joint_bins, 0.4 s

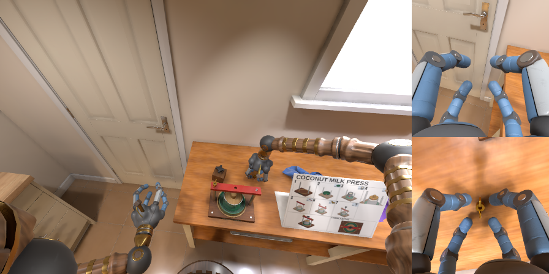R joints 41 82 -122 90 81 -59 26, 676 -241 892, 0 0 -100, 88 48 0, 52, tips 0 -35 179, 35 0 179, 0 36 179, -37 0 179. L joints -78 -60 14 137 -67 -78 -119, 441 299 1032, 95 21 -22, 30 -58 76, 55, tips 0 37 179, 37 0 179, 0 -37 179, -37 0 179. Torso joints 502. Base. Camera 116 9 1750, 70 8 -71, 11 -99 0

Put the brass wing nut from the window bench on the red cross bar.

127 123 127 122 126 130 124 49 128 133 128 123 128 128 128 124 128 132 128 128 128 128 128 128 128 128 128 73 128 128 128 128 128 128 128 128 128 128 128 128 128 128 128 128
